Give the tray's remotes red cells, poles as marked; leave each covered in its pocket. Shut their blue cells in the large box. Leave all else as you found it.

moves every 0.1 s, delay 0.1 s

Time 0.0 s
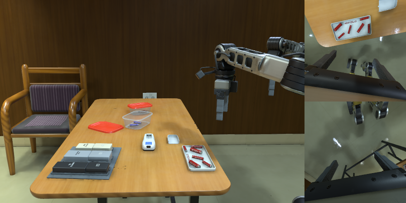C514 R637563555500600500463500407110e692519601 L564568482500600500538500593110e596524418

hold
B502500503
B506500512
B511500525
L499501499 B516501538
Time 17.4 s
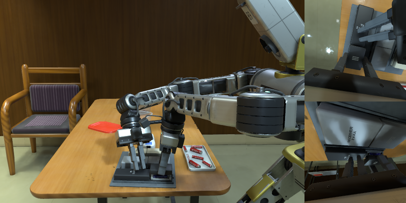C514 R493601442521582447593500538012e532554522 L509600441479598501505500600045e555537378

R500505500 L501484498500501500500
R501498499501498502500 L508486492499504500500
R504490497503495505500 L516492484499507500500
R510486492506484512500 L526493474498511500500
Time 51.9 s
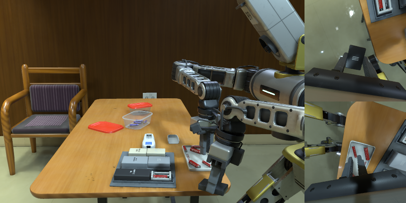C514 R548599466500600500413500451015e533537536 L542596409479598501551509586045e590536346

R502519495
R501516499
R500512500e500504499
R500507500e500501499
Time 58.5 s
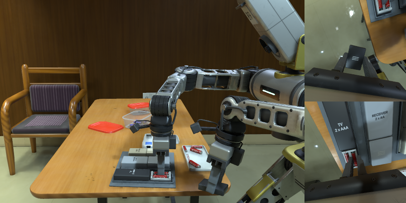C514 R509605443500600500504500600013e533540511 L542596409479598501551509586045e590536346

hold
hold
hold
R500497501
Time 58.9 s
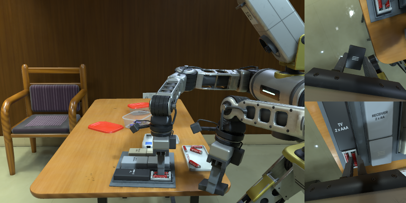C514 R509605443500600500504500600013e533540511 L542596409479598501551509586045e590536346

R500493501
R499491500
R500492499
R500496494
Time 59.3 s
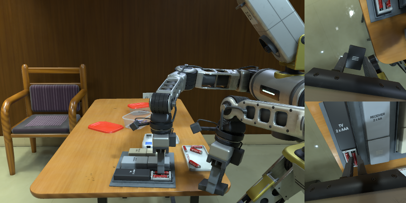C514 R509602444500600500504500600013e533539511 L542596409479598501551509586045e590536346

R501500490
R501504493
R500506498
R499506500
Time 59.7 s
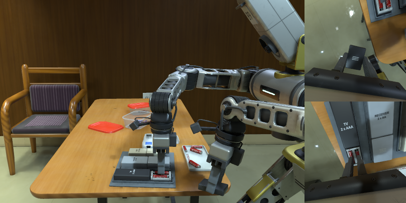C514 R509602441500600500504500600013e533539508 L542596409479598501551509586045e590536346

R500505500
R500503500
hold
hold
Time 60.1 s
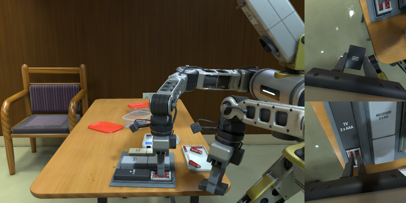C514 R509603441500600500504500600012e533539508 L542596409479598501551510586045e590536346

hold
hold
R500502500 L498500501500499500500
R500495500 L488498508501492500500
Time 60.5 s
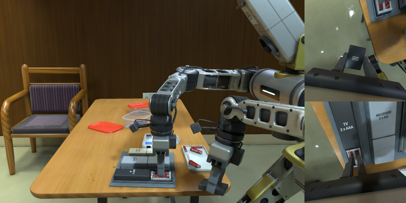C514 R509603441500600500504500600012e533539508 L542596409479598501551509586045e590536346

R498486502499500499500 L475496515503484500500
R492483509496501496500 L464499523505477500500
R486486518494502492500 L458503527506473500500
R478487527491503489500 L463505524505476500500
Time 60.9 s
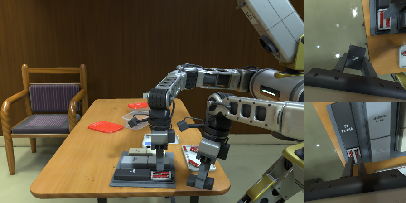C514 R507599442502600497505503600013e533538511 L532595415479598501530505595045e579535352

R472485533488503486500 L475505517504483500500
R470488535487504485500 L487503508502491501500
R473493533488504486500 L496501502
R479496526491503489500
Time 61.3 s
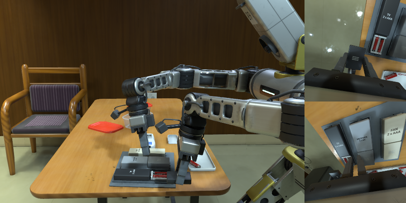C514 R494593458524595478513519597013e531542522 L520597422479598501504500600045e569536360

R485498517494502492500
R493500508497500496500
hold
R500500500
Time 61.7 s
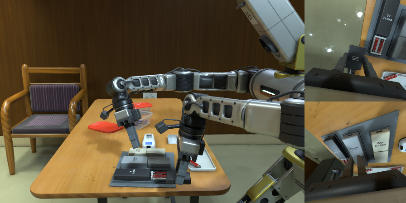C514 R489592464533590470517526595013e531544520 L520597422479598501504500600045e569536360

hold
hold
hold
L493502511e490495511
L486503523e481497520
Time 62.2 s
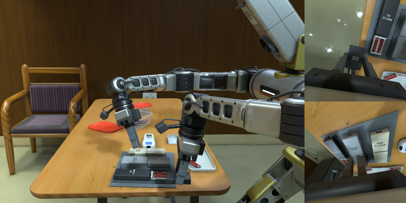C514 R489592464533590470517525595013e531544520 L520597423479598501504500600045e569536360

L482503530e477500526
L482503532
L484503529
L486503523
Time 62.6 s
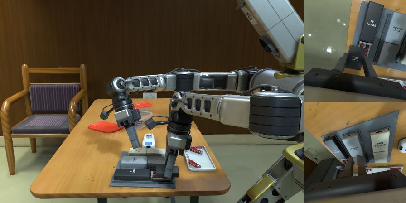C514 R489592464533590470517525595013e531544520 L512599436479598501504500600045e559535371

L492505513
L498507504
L500506500
L499504499
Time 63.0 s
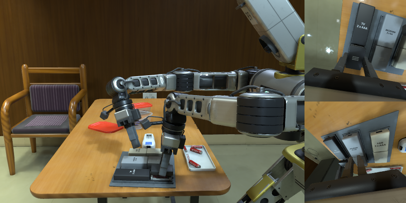C514 R489592464533590470517525595013e531544520 L509601441479598501504500600045e555537378

L498502500
L497501500
L498501500
L499502500
